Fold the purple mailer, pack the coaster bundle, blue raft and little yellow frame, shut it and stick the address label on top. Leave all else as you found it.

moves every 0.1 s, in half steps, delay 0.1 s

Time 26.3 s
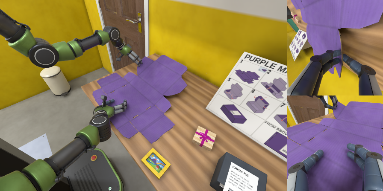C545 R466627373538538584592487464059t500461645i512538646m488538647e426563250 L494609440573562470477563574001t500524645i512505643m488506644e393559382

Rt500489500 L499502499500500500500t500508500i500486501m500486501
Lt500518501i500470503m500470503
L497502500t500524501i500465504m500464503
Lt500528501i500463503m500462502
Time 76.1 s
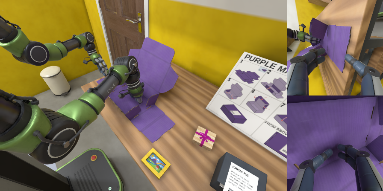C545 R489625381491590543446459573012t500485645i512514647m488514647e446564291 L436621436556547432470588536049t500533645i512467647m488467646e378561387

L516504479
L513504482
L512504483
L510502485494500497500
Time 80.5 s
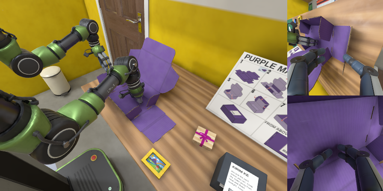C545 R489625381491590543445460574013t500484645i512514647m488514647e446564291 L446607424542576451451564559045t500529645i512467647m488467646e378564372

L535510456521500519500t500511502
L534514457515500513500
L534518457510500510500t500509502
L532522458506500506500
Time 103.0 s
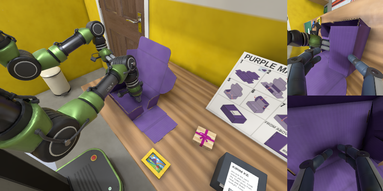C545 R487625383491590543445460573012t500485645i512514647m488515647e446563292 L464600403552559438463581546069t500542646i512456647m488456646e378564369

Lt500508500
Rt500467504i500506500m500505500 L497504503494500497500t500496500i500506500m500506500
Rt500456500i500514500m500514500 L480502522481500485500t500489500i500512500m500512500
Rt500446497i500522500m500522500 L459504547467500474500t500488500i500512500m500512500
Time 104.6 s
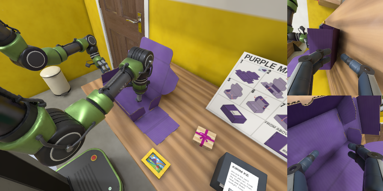C545 R489610380472576558486436576071t500452646i512540647m488540647e449564290 L444617423559536428477593528023t500522646i512482647m488481646e377563380

R525474465532560591500 L500510497t500490497i500507498m500507498
R522476465532558591500 L496508498501500501500t500502502i500495502m500495502
R522478465532558591500t500501500 Li500496501
R522478465532558591500
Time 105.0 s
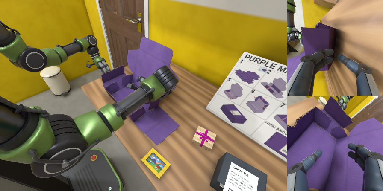C545 R493605376464546581544432559065t500458646i512540647m488540647e452564285 L445619423558540429475592531012t500515644i512486646m488486646e377563379

R524482464530556593500 L499502499
R524488464530552596500
R522500465527548595500
R518512469525542587500
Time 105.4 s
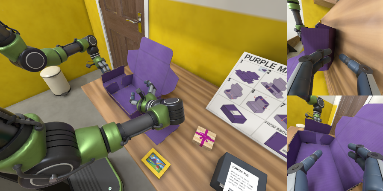C545 R497602371475515596587460529065t500458646i512540647m488540647e451565280 L444619423558540429475592531019t500519645i512482647m488482647e377563379

R510524479515528560500
R505528487
R500520494
hold
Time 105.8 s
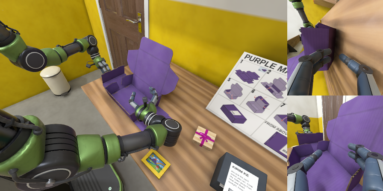C545 R500605368488501599599489512065t500458646i512540647m488540647e451565279 L445619423558540429475592531019t500519645i512482647m488482647e377563379

hold
hold
R500510497501500501500t500502500i500498500m500498500
R504516496t500510500i500490500m500490500
R506518494t500512500i500488500m500488500
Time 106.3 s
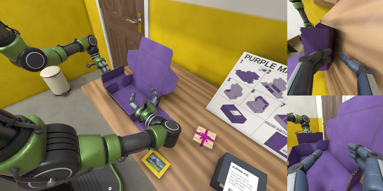C545 R500606368488500599599490512065t500458646i512540647m488540647e452564279 L445619423558540429475592531019t500519645i512482647m488482647e377563379

R504514496t500512500i500488500m500488500
R502510496t500512500i500487500m500488500
R502508496t500512500i500487500m500487500
R502508493t500512500i500487500m500487500
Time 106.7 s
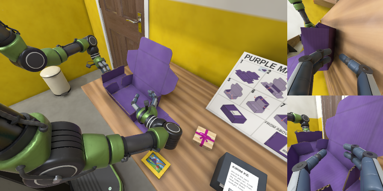C545 R501608367488500599599490512039t500472646i512527647m488527647e454564280 L445619423558540429475592531019t500519645i512482647m488482647e377563379

R503508494t500503499i500497499m500497499
R503508494t500508498i500494498m500494498
R503508494t500512496i500490497m500491497
R502508496t500514495i500489496m500491497
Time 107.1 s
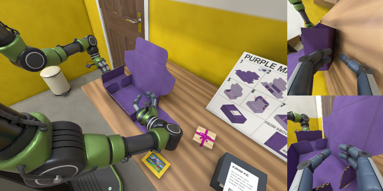C545 R501609366488500599599490512019t500481645i512518646m488516646e455564281 L444619423558540429475592531019t500519645i512482647m488482647e377563379

R502510496i500491497
R503510497t500505498i500495498m500497499
R502510496t500500501i500499501m500501501
R500510497t500497503i500502502m500503503
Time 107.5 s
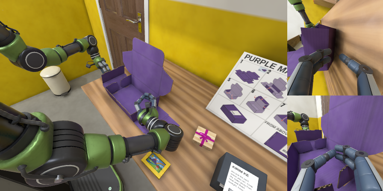C545 R502609366488500599599490512000t500494640i512507643m488505642e456564281 L444619423558540429475592531019t500519645i512482647m488482647e377563379

R500512497t500496503i500504502m500505503
R500514500t500495503i500504502m500506503
R500514500i500504501m500507502
R503516506t500496501i500503501m500508503
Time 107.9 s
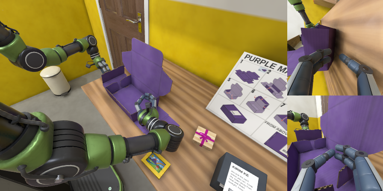C545 R502610366489500599599489511000t500491643i512509645m488504643e456563281 L444619423558540429475592531019t500519645i512482647m488482647e377563379

R504514513
R495510513t500497501i500502501m500505502
R481510509
R469510505
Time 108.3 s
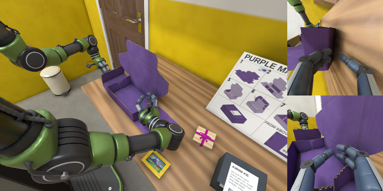C545 R503611367488501599599490512006t500488645i512512646m488509645e458563282 L445619423558540429475592531019t500519645i512482647m488482647e377563379

R463512502t500498500m500504501
R469512499
Ri500501500
hold
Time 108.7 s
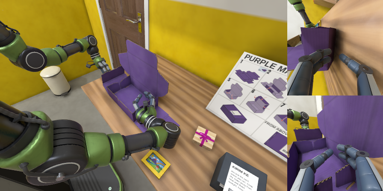C545 R500611369488501599599489512011t500486645i512513646m488516647e455564281 L445619423558540429475592531019t500519645i512482647m488482647e377563379

hold
hold
hold
R490510496504496502500t500497500i500502500m500499499
R489508497504492502500t500489501i500510501m500507500
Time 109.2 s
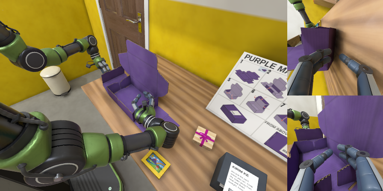C545 R499611369488502599599490512012t500486645i512514646m488517647e455564281 L444619423558540429475592531019t500519645i512482647m488482647e377563379

R489508497506492500500t500480501i500520501m500516500
R489508497506492500500t500479501i500521500m500519500
Rt500481499m500518499
R493508496506494500500t500486499m500515499 L500500497
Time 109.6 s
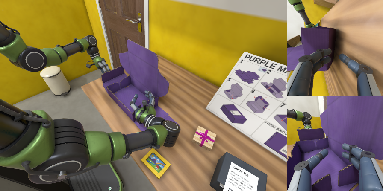C545 R498611369484501599598490516040t500470646i512529647m488527647e456563282 L444619423558540429475592531019t500519645i512482647m488482647e377563379

R494510497t500490499m500512499 L503500494
R494510497507494499500m500509499 L506500489
R494510497t500498500i500499500m500503500 L507500485
R493508496507494499500t500507500i500495500m500494500 L509500483
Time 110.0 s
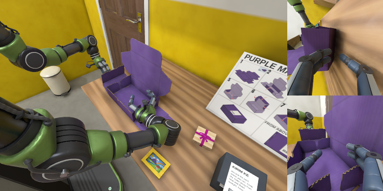C545 R498611370482501598598489518064t500457645i512537647m488540646e457563283 L445619423558540429475592531019t500519645i512482647m488482647e377563379

Rt500514499i500492499m500488500 L510500482
R493508496506494500500t500516498i500490498m500487499 L510498482
R493508496i500494499m500491499 L509498483
Rt500502500i500500499m500498500 L507498485
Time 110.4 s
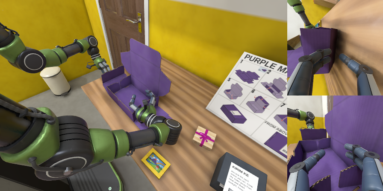C545 R497611370479501598597488521045t500469644i512530646m488532646e459563283 L446619420558540429475592531019t500519645i512482647m488482647e377563377

R493506496506498500500t500496501i500504501m500502501
Rt500493501i500505501m500504501
Rt500494501i500505501m500504501
Rt500495500m500504500
